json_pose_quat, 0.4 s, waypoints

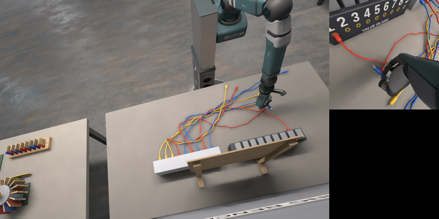R 187 -460 880, 61 3 -80, -75 -31 -58, 0, tips 18 42 106, 19 57 107, 7 45 63. Base. Camera -331 -909 2004, -9 45 -89, 97 -16 -18
{"arm": {"position": [0.187, -0.460, 0.880], "rotation": [0.200, -0.771, 0.551, -0.250], "gripper": 0.000, "thumb": [0.018, 0.042, 0.106], "index": [0.019, 0.057, 0.107], "middle": [0.007, 0.045, 0.063]}, "base": [0.000, 0.000, 0.000]}

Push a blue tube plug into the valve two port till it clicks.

{"arm": {"position": [0.200, -0.508, 0.876], "rotation": [0.208, -0.680, 0.658, -0.248], "thumb": [0.020, 0.058, 0.095], "index": [0.021, 0.043, 0.098]}}
